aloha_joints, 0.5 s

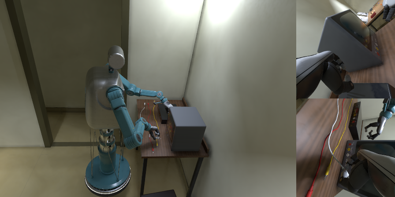R joints 24 53 -68 124 -15 -70 26, 394 -251 68, 39 -54 -75, 77 64 -6, 1, tips 18 35 106, 20 57 108, 6 45 62. L joints 45 4 -34 60 61 -44 -55, 602 -15 113, 30 -26 -92, -39 84 -36, 12, tips 18 -28 107, 18 -66 107, 6 -43 75. Torso joints 365. Base. Camera -92 -1327 1149, 28 81 -51, 96 -27 8
[0.780, 0.070, -0.592, 1.050, 1.072, -0.775, -0.965, 0.12, 0.018, -0.028, 0.107, 0.018, -0.066, 0.107, 0.006, -0.043, 0.075, 0.419, 0.926, -1.195, 2.171, -0.269, -1.214, 0.460, 0.01, 0.018, 0.035, 0.106, 0.020, 0.057, 0.108, 0.006, 0.045, 0.062, 0.365, 0.000, 0.000, 0.000]

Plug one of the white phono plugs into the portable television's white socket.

[0.780, 0.070, -0.592, 1.049, 1.073, -0.775, -0.966, 0.13, 0.017, -0.027, 0.106, 0.018, -0.066, 0.107, 0.006, -0.044, 0.075, 0.601, 0.984, -1.273, 2.124, -0.089, -0.955, 0.186, 0.00, 0.018, 0.042, 0.104, 0.020, 0.050, 0.104, 0.006, 0.045, 0.062, 0.365, 0.000, 0.000, 0.000]
